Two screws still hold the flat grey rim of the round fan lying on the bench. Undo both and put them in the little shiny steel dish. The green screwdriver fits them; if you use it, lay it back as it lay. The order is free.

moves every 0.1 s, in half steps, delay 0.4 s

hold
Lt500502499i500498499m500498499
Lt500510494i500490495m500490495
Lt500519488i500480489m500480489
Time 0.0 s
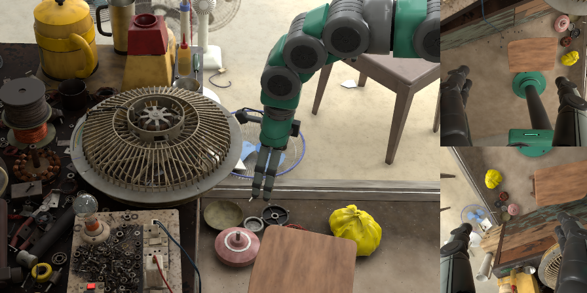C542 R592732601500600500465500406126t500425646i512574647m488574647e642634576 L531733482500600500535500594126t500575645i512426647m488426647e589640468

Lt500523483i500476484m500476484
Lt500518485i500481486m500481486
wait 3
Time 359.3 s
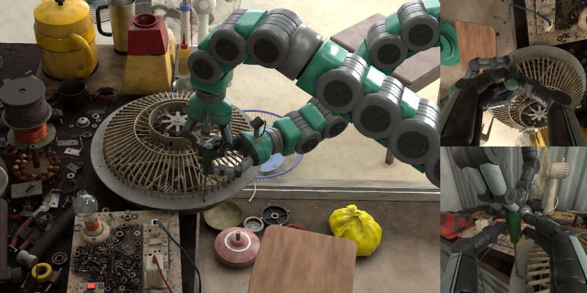C542 R499751503413497451451497587030t500476646i512523647m488523646e595701549 L498740503497600501401497515011t500514644i512484646m488488646e557674476

L498502498502452498500
L498500498503420495500
L500502498505396495500
L499502496506384497500
L501500496506382497500
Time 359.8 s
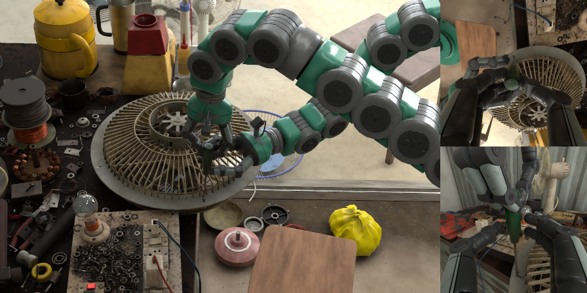C542 R499751503413497451451497587031t500476646i512524647m488523646e595701549 L498740503497600502400497505011t500514644i512484646m488488646e557673476

L502502498506380497500
L502500498504380497500
L504500499504382497500
L504500497504382499500
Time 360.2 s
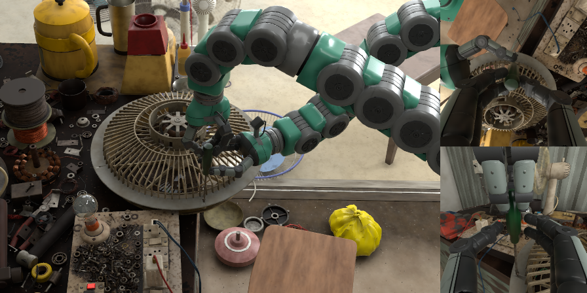C542 R499751503413497451451497587031t500476646i512524647m488523646e595701549 L497740502498600504422501438011t500514644i512484646m488488646e558669478

L502500500504380499500
L502502500504380499500
L504502501506382499500
L504500499506382499500
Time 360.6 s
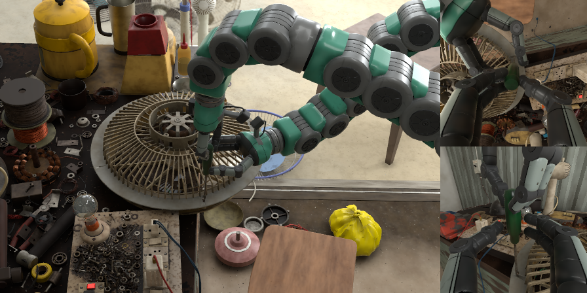C542 R499751503413497451451497587031t500476646i512524647m488523646e595701549 L498740502497600505494505400011t500514644i512484646m488488646e561665479

L502500502504380499500
R500498500 L503500504504380497500
L503500504506382497500
L500500502506382499500
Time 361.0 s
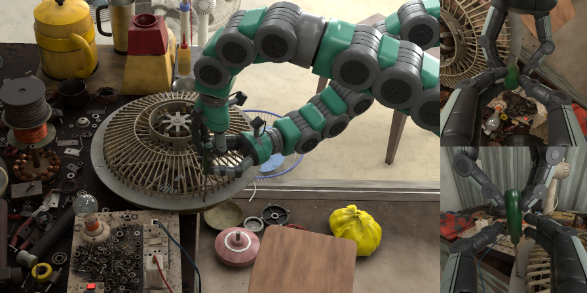C542 R499751503413497451451497587031t500476646i512524647m488523646e595701549 L499740502493600505570508430011t500514644i512484646m488488646e563662480

L501500504504382499500
L501500504504380497500
L499500504504380497500
L496500503504380499500
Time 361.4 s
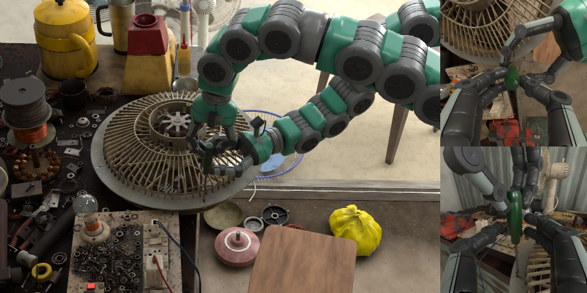C542 R499750503413497451451497587031t500476646i512524647m488523646e595701549 L499740502492600502600508506011t500514644i512484646m488488646e564662482

L497502505504382499500
L496502503506382499500
L496500503506380499500
L496500501506380499500
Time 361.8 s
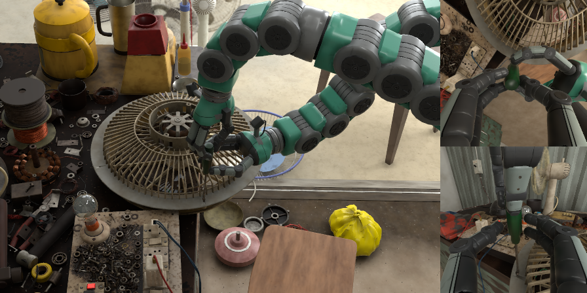C542 R499750503413497451451497587031t500476646i512524647m488523646e595701549 L499740503493600498562505578011t500514644i512484646m488488646e564664486

L496502501504382497500
L494500501504386497500
L498502500504404497500e490526510
L498502498502430500500e494498491
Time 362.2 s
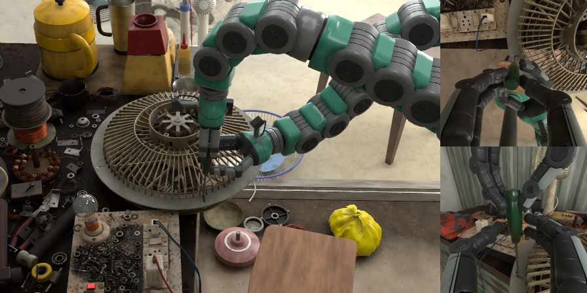C542 R499750503413497451451497587031t500476646i512524647m488523646e595701549 L499740503496600498483502598011t500514644i512484646m488488646e562668488

L498500498500462500500
hold
R500500500
L500502500
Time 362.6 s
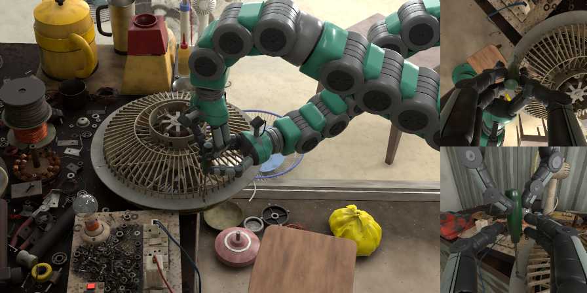C542 R499750503413497451451497587031t500476646i512524647m488523646e595701549 L498740503499600499421500562011t500514644i512484646m488488646e560673490

R500500500
hold
Rt500506500i500494500m500496501
hold
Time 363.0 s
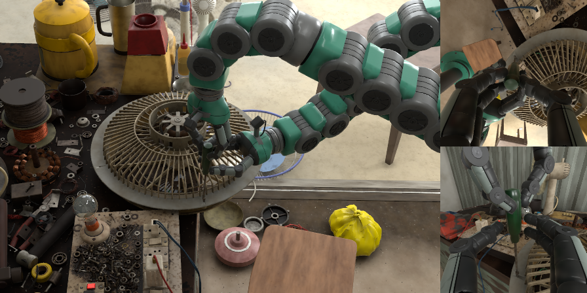C542 R500750503413497451451497587031t500476646i512524647m488523646e595701549 L498740503499600499415500553011t500514644i512484646m488488646e559673490

Rt500506500i500494500m500495500
Rt500506500i500499500m500494500
Rt500501500m500497500
Rt500506497i500494498m500495498
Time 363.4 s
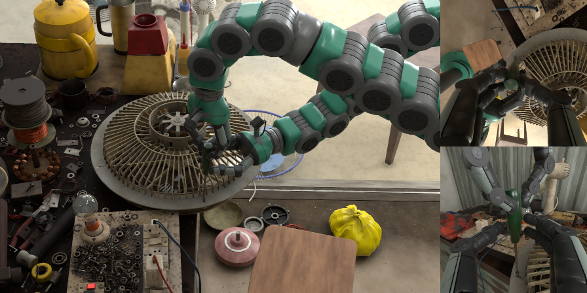C542 R500750503413497451451497587024t500480646i512520647m488521647e595701549 L498740503499600499415500553011t500514644i512484646m488488646e559673490

Rt500512495i500488496m500490496
Rt500517493i500485495m500487495
hold
Rm500487495
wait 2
Lt500487494i500510496m500510496
Lt500499500i500501500m500501500
Lt500501500i500499500m500499500
Lt500502500i500499500m500499500
Lt500502500i500498500m500499500
Lt500502500i500498500m500498500
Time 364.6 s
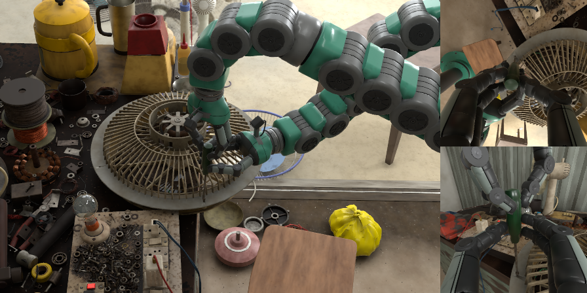C542 R499750503413497451451497587019t500483645i512518647m488518647e595701549 L498740503499600499415500553012t500515644i512484646m488487646e559673490

Lt500508500i500493500m500490500
Li500492500m500489500
Lt500506501i500495500m500493500
Li500499500
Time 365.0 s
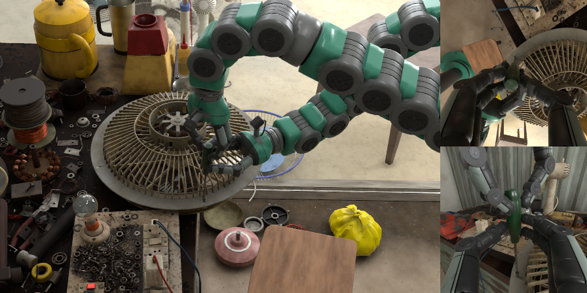C542 R499750503413497451451497587018t500483645i512518647m488518646e595701549 L498740503499600499415500553018t500517645i512481646m488485646e559673490

L500498500502512502500
L502496498503532506500
L504494497503562506500i500501500
L504494499499592504500
